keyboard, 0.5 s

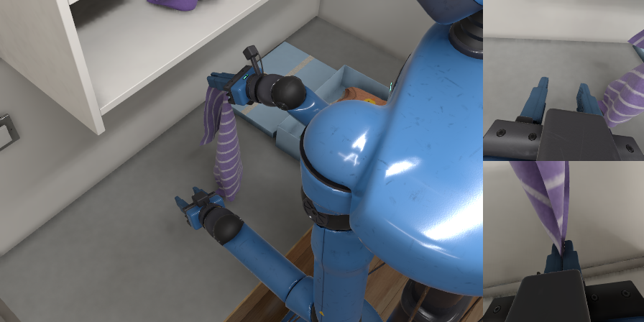R -54 901 953, -77 34 54, -57 0 -82, 6. L -125 1162 776, -51 47 72, 82 0 57, 45. Base. Camera 1333, 1 79 61, 100 -1 0

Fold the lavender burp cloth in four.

R> x6
